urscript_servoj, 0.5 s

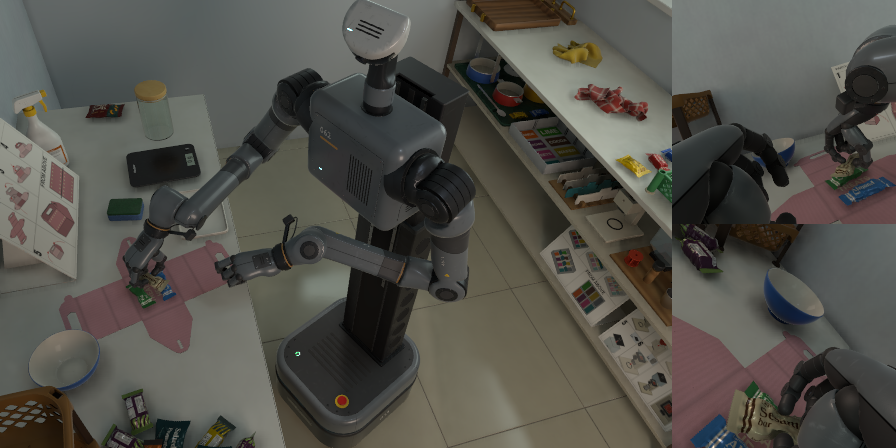R joints -3 34 -17 112 17 -62 24, 527 -278 53, 0 0 -100, 100 7 0, 6, tips 17 30 108, 25 62 109, 6 44 73, -13 41 65. L joints -14 15 -59 121 -37 -42 61, 391 -97 143, 30 -48 -82, -90 15 -42, 13, tips 18 -26 107, 26 -67 109, 6 -44 75, -13 -41 67. Torso joints 721. Base. Camera 801 630 1209, -50 -47 -73, -74 67 7
servoj([-0.0497, 0.5920, -0.2976, 1.9513, 0.3044, -1.0822, 0.4143]) # right
rq_move(238) # right
set_thumb([0.017, 0.030, 0.108]) # right
set_index([0.025, 0.062, 0.109]) # right
set_middle([0.006, 0.044, 0.073]) # right
set_ring([-0.013, 0.041, 0.065]) # right
servoj([-0.2395, 0.2588, -1.0233, 2.1109, -0.6424, -0.7355, 1.0607]) # left
rq_move(222) # left
set_thumb([0.018, -0.026, 0.107]) # left
set_index([0.026, -0.067, 0.109]) # left
set_middle([0.006, -0.044, 0.075]) # left
set_ring([-0.013, -0.041, 0.067]) # left
set_torso([0.721])
set_base([0.000, 0.000, 0.0000])

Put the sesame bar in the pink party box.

servoj([-0.0543, 0.5688, -0.3189, 1.8657, 0.2819, -0.9997, 0.4009]) # right
rq_move(244) # right
set_thumb([0.017, 0.031, 0.108]) # right
set_index([0.025, 0.060, 0.108]) # right
rq_move(221) # left
set_thumb([0.017, -0.026, 0.107]) # left
set_index([0.026, -0.066, 0.109]) # left
set_ring([-0.013, -0.040, 0.067]) # left
set_base([0.000, 0.000, -0.0005])
